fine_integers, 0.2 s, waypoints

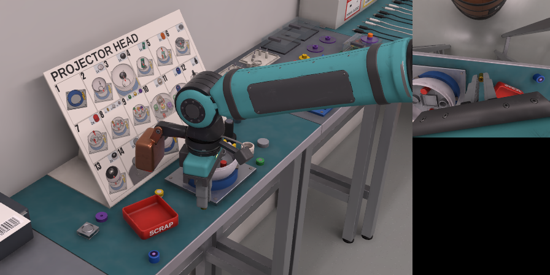R 574 156 47, 0 0 -100, -44 90 0, 11. Camera -72 837 803, 57 -61 -55, -73 -69 1
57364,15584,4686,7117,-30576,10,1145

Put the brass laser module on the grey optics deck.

59027,14102,7775,11427,-29230,18,0
